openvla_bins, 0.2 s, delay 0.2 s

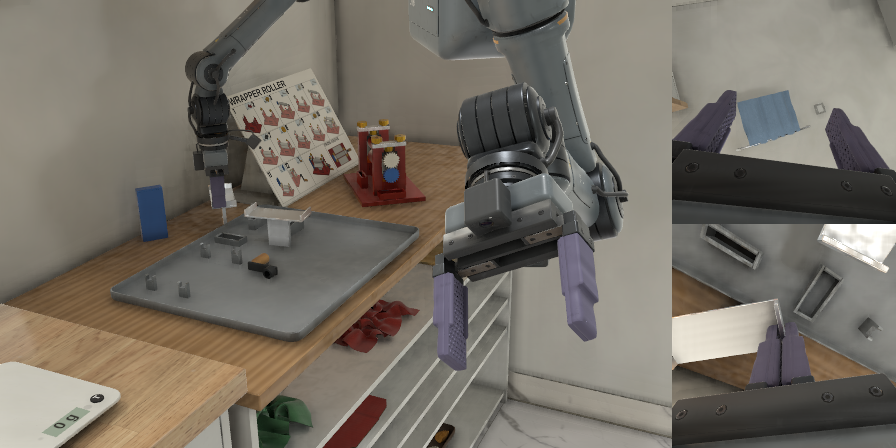R -258 -50 1753, 4 94 35, 21 34 -92, 6. L 132 82 591, -9 80 -59, 79 -30 -53, 94. Base. Camera 1499, -4 -93 -35

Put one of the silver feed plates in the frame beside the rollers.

128 123 126 128 128 128 1 128 128 128 128 128 128 255 128 128 128
